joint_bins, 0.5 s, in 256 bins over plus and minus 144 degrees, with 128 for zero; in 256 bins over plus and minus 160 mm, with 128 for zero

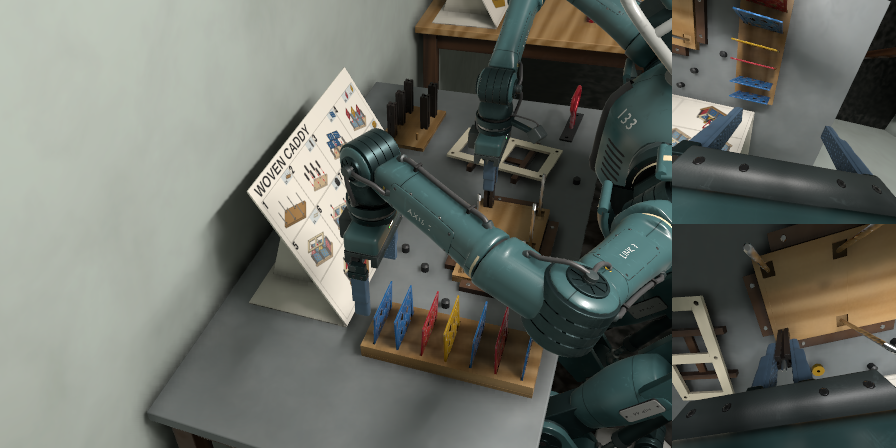R joints 119 23 -118 120 -73 64 -92, 345 -60 76, 0 0 -100, 1 100 0, 18. L joints 130 70 -113 98 105 -103 27, 418 399 215, 0 0 -100, 0 100 0, 110. Torso joints 279. Base. Camera 141 1118 954, 32 -70 -63, -93 -36 -8

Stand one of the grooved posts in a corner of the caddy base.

128 128 128 128 128 128 128 67 128 128 128 128 128 128 128 255 128 128 128 128
